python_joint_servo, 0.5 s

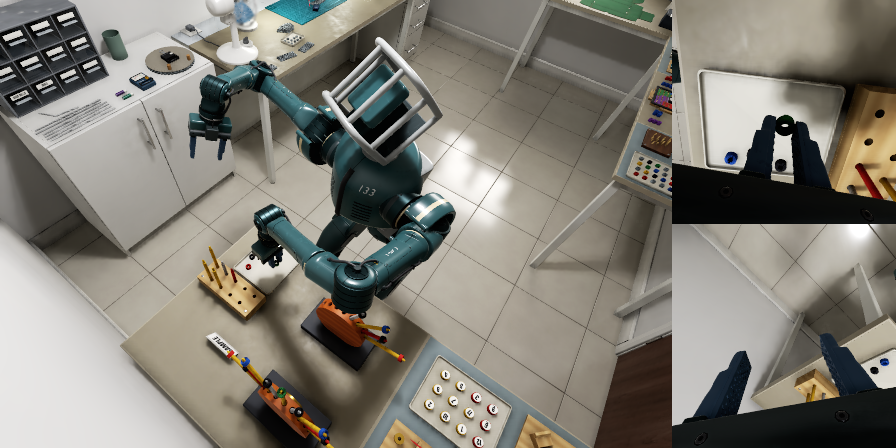R joints 145 84 -113 121 -81 98 -33, 374 -370 239, 34 0 -94, -88 34 -32, 67. L joints 108 10 -105 104 -75 75 8, 366 -24 82, 0 0 -100, 99 16 0, 17. Torso joints 275. Base. Camera 610 473 1036, -40 -42 -81, -78 62 7
right.servo_j([2.534, 1.462, -1.978, 2.120, -1.411, 1.713, -0.571])
right.gripper.move(0.067)
left.servo_j([1.893, 0.182, -1.830, 1.818, -1.300, 1.313, 0.144])
left.gripper.move(0.017)
torso.move(0.275)
base.move(0.000, 0.000, 0.000)

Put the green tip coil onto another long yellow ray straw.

right.servo_j([2.536, 1.459, -1.976, 2.117, -1.407, 1.716, -0.571])
left.servo_j([1.920, 0.059, -1.749, 1.355, -1.192, 1.508, -0.414])
left.gripper.move(0.011)
torso.move(0.273)
